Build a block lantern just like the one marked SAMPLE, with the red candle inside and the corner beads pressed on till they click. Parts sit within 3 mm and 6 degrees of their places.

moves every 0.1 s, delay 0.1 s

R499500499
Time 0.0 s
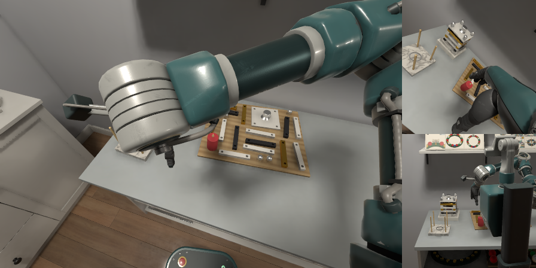C552 R484576306499600500511500599096t515488623i521606624m504606625r487607622l472604602e560519303 E507552

R499497499
R499491499e501492500
R499483499e500483500
R498476499e500477500
R498472499e501476499
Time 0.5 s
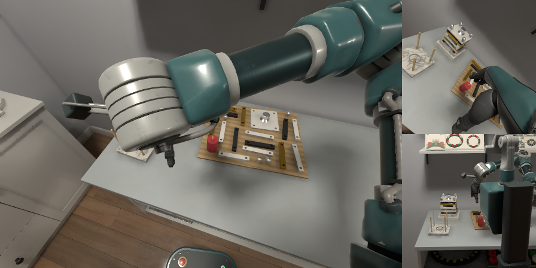C552 R484576306499600500511500599096t515488623i521606624m504606625r487607622l472604602e561520303 E507552

R499474499e501477499
R499477499e501478500
R499478499e500478500
R499478499e500478500
R499479499e500479500
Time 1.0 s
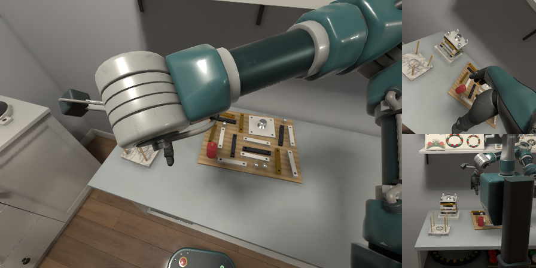C552 R484574306499600500511500599096t515488623i521606624m504606625r487607622l472604602e561520303 E507552

R499483499e500481501
R498490499e499487502
hold
hold
R499499499
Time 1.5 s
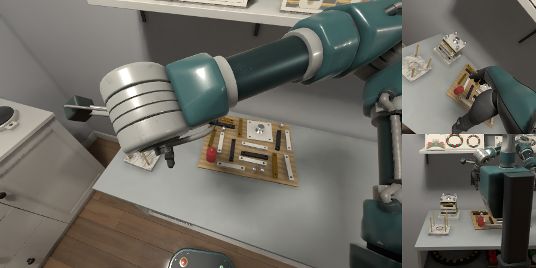C552 R484577306499600500511501599096t515488623i521606624m504606625r487607622l472604602e560520303 E507552

hold
hold
B497501505
B491503519
B482506538
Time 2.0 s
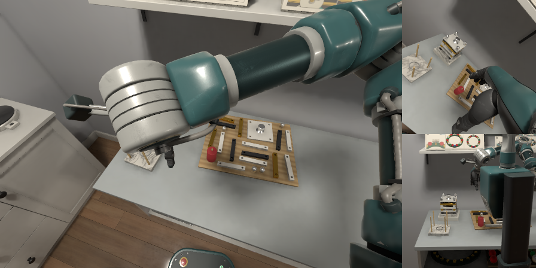C552 R484576306499600500511501599096t515488623i521606624m504606625r487607622l472604602e561519303 E507552

B474508555
B469510564
B468510566
B470509560
B476507549
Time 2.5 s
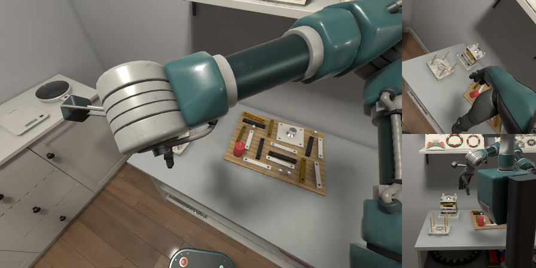C552 R484576306499600500511500599096t515488623i521606624m504606625r487607622l472604602e563519303 E507552

B485505532
B495502515
B503498513
B509494526
B514491546
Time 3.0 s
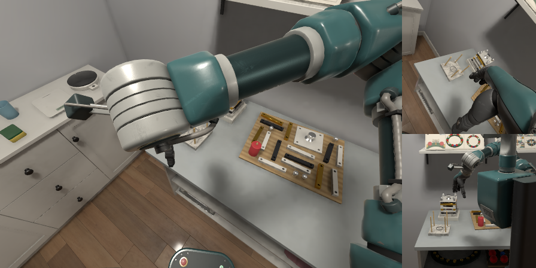C552 R484576307499600500511500599096t515488623i521606624m504606625r487607622l472604602e561520303 E507552

B517489559
B519488566
B518489565
B516490557
B512493542
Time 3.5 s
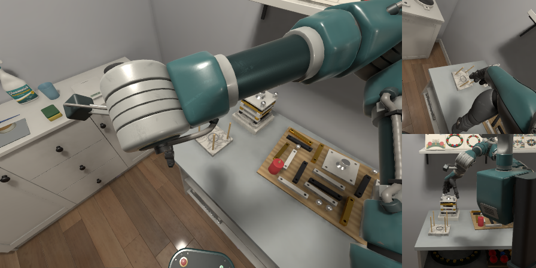C552 R484576306499600499511501599096t515488623i521606624m504606625r487607622l472604602e561519301 E507552

B507496524
hold
hold
hold
hold
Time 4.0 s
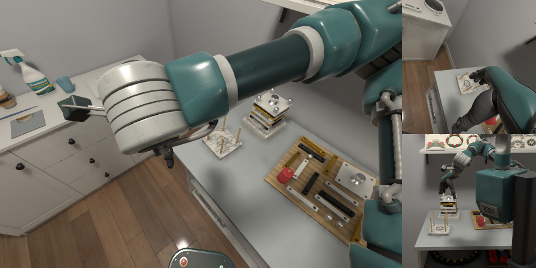C552 R484576306499600500511500599096t515488623i521606624m504606625r487607622l472604602e560519303 E507552

hold
hold
hold
hold
E498500
E481501
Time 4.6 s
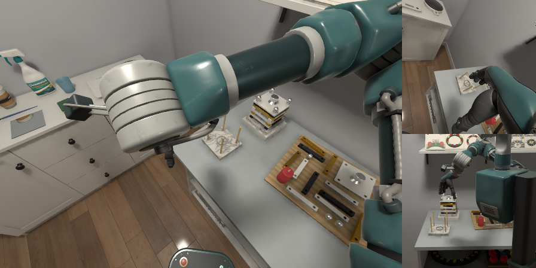C552 R484576306499600500511500599096t515488623i521606624m504606625r487607622l472604602e560519303 E507552

E451502
E418504
E396505
E394506
E413505
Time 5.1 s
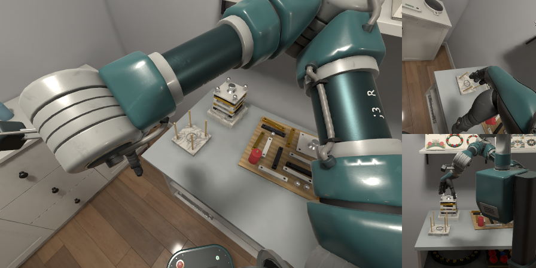C553 R461576298499600499479500598096t515488623i521606624m504606625r487607622l472604602e534519320 E488553

E445503
hold
hold
hold
hold
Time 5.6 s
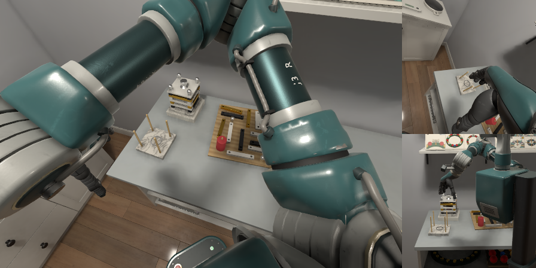C554 R446576287499600499456500590096t515488623i521606624m504606625r487607622l472604602e511519326 E474554

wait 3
Rr500497501
Ri501500500m501500500r500476499l501488505
Ri502500500m502500500r501442481l505457504
Rr502440455l507437481
Ri502500500r502461450l505449456
Rl503477457
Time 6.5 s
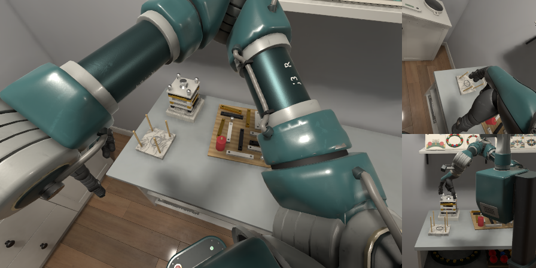C554 R446576287499600499456500590096t515488623i523605624m506606625r489544592l477549597e511519326 E474554

Rr501499488
Rl500501492
Rr501500498l500501497
R500501498499500500500r500500498l500501497
R500503496496500500500r500500496
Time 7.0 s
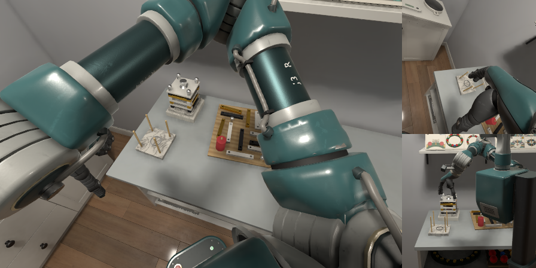C554 R446576287499600499456500590096t515488623i524605624m506606625r490540569l478539561e511519326 E474554

R501505493493500500500
R501506490490500500500
R502508487486501500500
R502509484482501500500e511517509
R503509481479501501500e514521510
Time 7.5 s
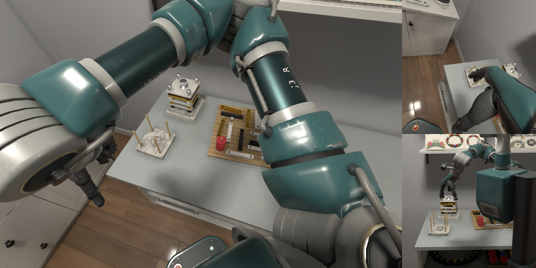C554 R447579282499598481456516588096t515488623i524605624m506606625r490540566l478540560e513524329 E474554

R503507478476502501500e516524511
R503505476472503501500e519528511
R502501475469504502500e522532511
R502496474466506503500e525536510
R501490475463507504500e528539508
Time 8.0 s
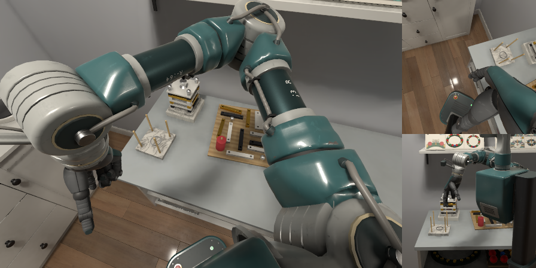C554 R448580269494579438459554573096t515488623i524605624m506606625r490540566l478540560e521536334 E474554

R500485478461509504500e531542506
R499479483459511504500e534543503
R497473490457513504500e537545500
R496468501456516505500e540544495
R494465513454519505500e543542491
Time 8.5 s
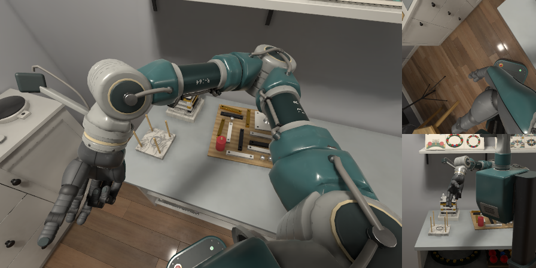C554 R447567260475518405463589527096t515488623i524605624m506606625r490540566l478540560e536557336 E474554

R494465526453522505500e547539487
R495468541453525504500
R497474556454527502500
R501483569454530501500e549530474
R507496581454533500500e551523470
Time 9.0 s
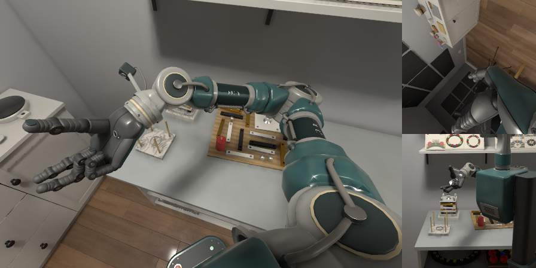C554 R443548282440447440455584470096t515488623i524605624m506606625r490540566l478540560e558576329 E474554

R515510589455535498500e551517467
R524525594456537495500e550511465
R534539594458538493500e547503465
R544552590459539491500
R552561583459538490500
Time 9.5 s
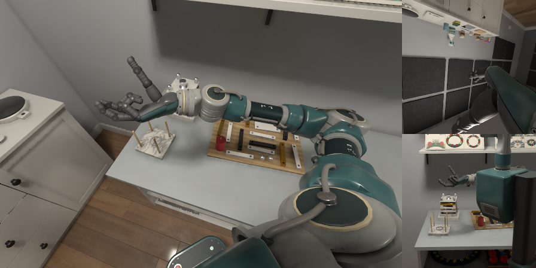C554 R455558332427440534432555451096t515488623i524605624m506606625r490540566l478540560e583582313 E474554

R552559569460534492500e528495474
R544549553463528496500e516500482
R532540539465521500500e507506488
R524533530467517504500e503509492
R521531524468515505500e501510493
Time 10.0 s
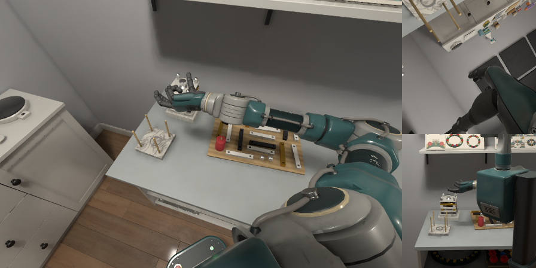C554 R478586365455490589414530460096t515488623i524605624m506606625r490540566l478540560e595581302 E474554

R522531520469515505500e501510493
R527532519469516504500e501510492
R536535520468518501500e503510490
R546538520467520499500e503510489
R554538516466521497500e504509488
